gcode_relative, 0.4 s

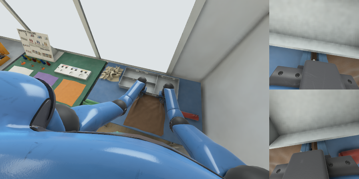R 561 -108 14, 0 0 -100, 0 -100 0, 20. L 559 101 14, 0 0 -100, 0 -100 0, 20. Base. Camera 92 20 896, 49 15 -86, 29 -96 0

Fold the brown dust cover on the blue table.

T1 G91 G1 X0.2 Y6.6 Z0.0 A-0.3 B-0.2 C0.0 S7.6
T2 G91 G1 X-0.1 Y-6.4 Z0.0 A0.0 B0.1 C0.0 S7.1
